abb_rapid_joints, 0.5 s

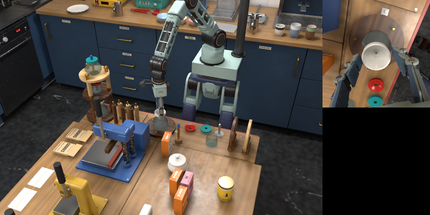R joints 28 35 15 100 -11 46 51, 514 -143 113, 0 0 -100, -86 -52 0, 67. Torso joints 421. Base. Camera 1775 402 1172, -74 -31 -60, -37 93 -3
MoveAbsJ [27.6,34.9,14.6,100.5,-11.5,45.8,51.3], vmax, fine, tool0;
g_MoveTo 66.8;
Set_torso [420.9];
Set_base [0.0,0.0,0.0];

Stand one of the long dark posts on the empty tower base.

MoveAbsJ [28.1,32.5,15.0,99.5,-10.5,49.2,50.3], vmax, fine, tool0;
g_MoveTo 70.5;
Set_base [0.0,0.1,0.0];
